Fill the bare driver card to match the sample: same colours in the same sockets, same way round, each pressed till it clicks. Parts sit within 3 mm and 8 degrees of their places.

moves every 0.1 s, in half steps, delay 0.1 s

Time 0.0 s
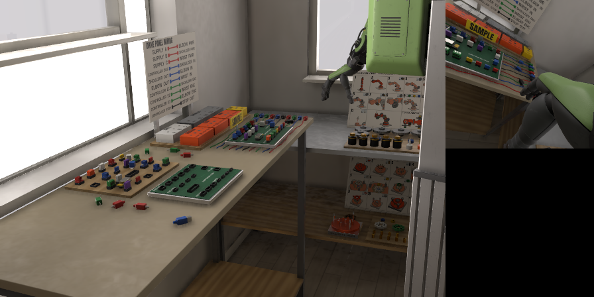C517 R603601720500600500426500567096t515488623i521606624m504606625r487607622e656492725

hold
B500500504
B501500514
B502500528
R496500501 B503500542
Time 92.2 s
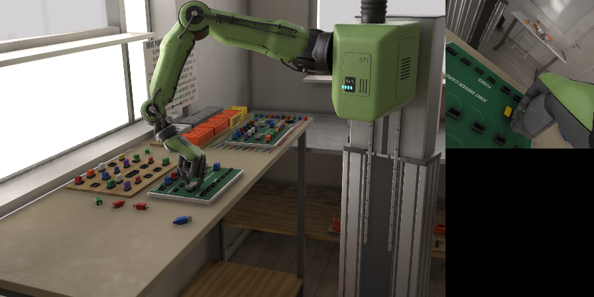C517 R472625577498600491590498457004t516534624i517561625m506545563r490543555e477519617

Rt500505499i500495499m500500501r500500502
R497512503t500503499i500497499m500500502r500499502
R498508502500502500500t500501500i500498500m500500501r500499500
R498504502500500498500t500499500i501500500m500500499r500500499
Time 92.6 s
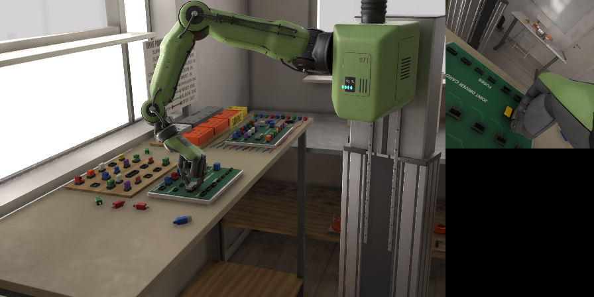C517 R472625577498600491590498457005t515533624i516562625m506545563r490543557e477519617

R500502502500500498500t500498500i500502500
R500504500t500497500i500502500r500501499
hold
Ri500501500
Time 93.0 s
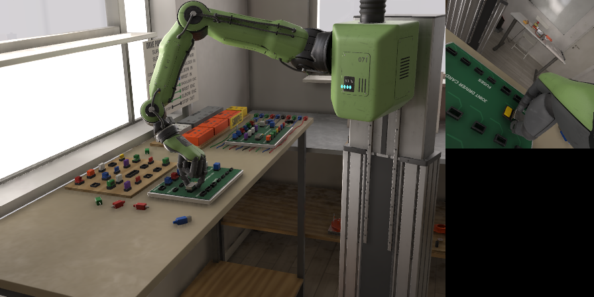C517 R472625577499600491590497457008t515531623i516564625m507545563r490543556e477519618

R500500500
R500490500e500492500
R500474500e500476500
R500462500t500499500m500500502r500499502e500462500
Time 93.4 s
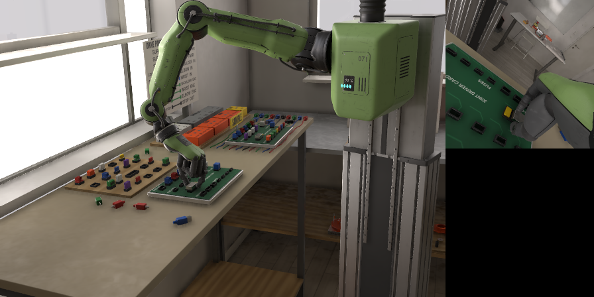C517 R472624577499600491590497457010t515530624i516565625m507545563r490543555e477518618

R500460500t500498501i499501501m500499506r500498506e500462500
R500470500t500497501i499502501m500498507r500498508e500472500
Rm500499507r500498506
Rm500500505r500499504
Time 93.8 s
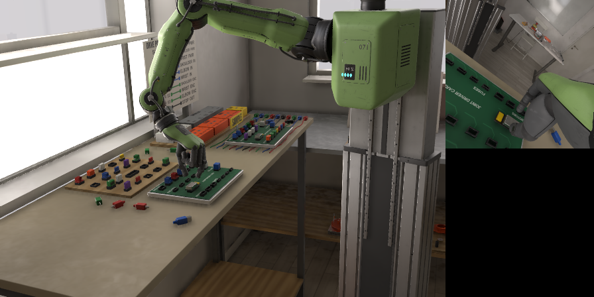C517 R472617577499600491590497457012t515528624i515566626m507543569r490541562e477511618

Rt500499500r500500503
Rm500500502r500500502
Rm500500502
Ri500501500
Rt500494501i500508501m499501506
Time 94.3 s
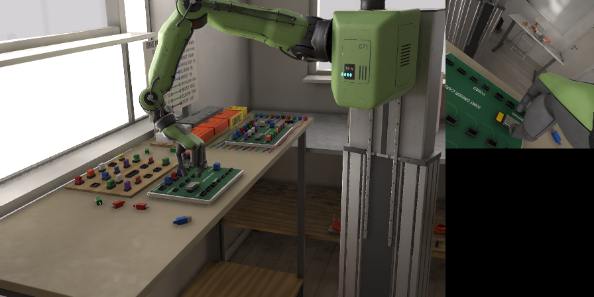C517 R472617577499600491590497457013t515527624i515567626m507543574r490540566e477511618

Rt500481502i501519502m498505524
Rt500470500i504528500m497528544
Rt500469497i504528497m501559542
Rt500479497i506518497m502555524
